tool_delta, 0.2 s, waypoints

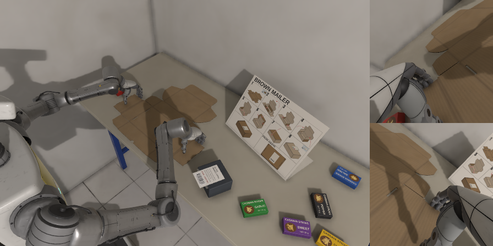R 15 1018 792, -7 100 -6, 71 9 70, 84, tips 10 1 134, 25 101 135, 6 101 135, -11 102 131. L -316 1019 1135, -7 100 -6, -71 -9 -70, 83, tips 11 -1 134, 25 -101 135, 7 -100 136, -11 -102 131. Base. Camera 1890, -1 73 68, 100 1 0

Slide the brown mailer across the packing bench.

R495466504502500499499t500500500i500500500m500499500r500500500 L505537504498501499499t500500500i500500500m500501500r500499500 B500500500
